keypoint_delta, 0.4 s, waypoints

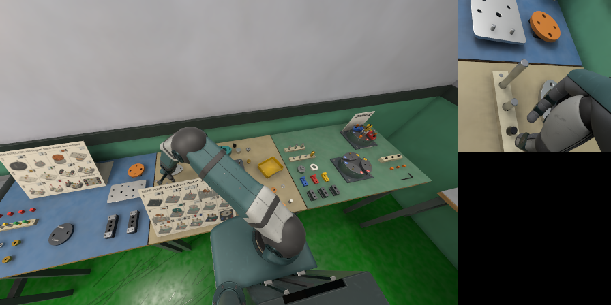R -339 820 417, 18 97 -13, -78 22 58, 10, tips 15 29 125, 15 64 126, 6 44 75. Base. Camera 900, 0 80 60, 100 0 0

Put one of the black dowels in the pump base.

R500546500503499498496501503t500500500i500500500m501500500
